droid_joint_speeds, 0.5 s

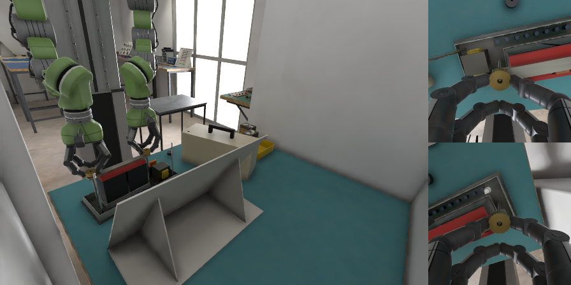R joints 3 -11 43 72 132 131 -122, 470 -221 138, -1 -1 -100, -33 -94 1, 20, tips 18 -18 145, 18 18 146, -18 4 141, -18 -5 141. L joints -33 -2 47 54 138 122 -108, 458 -45 139, 0 0 -100, -16 -99 0, 20, tips 19 18 145, 18 -18 146, -18 -5 141, -18 4 141. Torso joints 835. Base. Camera 1054 -349 494, -59 67 -45, 72 69 7

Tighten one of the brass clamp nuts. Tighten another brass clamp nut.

[-0.05, 0.18, -0.25, 0.12, -0.03, 0.07, 1.69, 0.96, 0.000, -0.004, 0.004, 0.000, 0.007, 0.010, 0.000, 0.006, 0.007, 0.000, -0.006, 0.007, 0.07, -0.06, 0.19, -0.20, 0.06, -0.10, -1.70, 0.96, 0.000, 0.004, 0.002, 0.000, -0.004, 0.004, 0.000, -0.002, 0.002, 0.000, 0.002, 0.005, 0.000, 0.000, 0.000, 0.000]
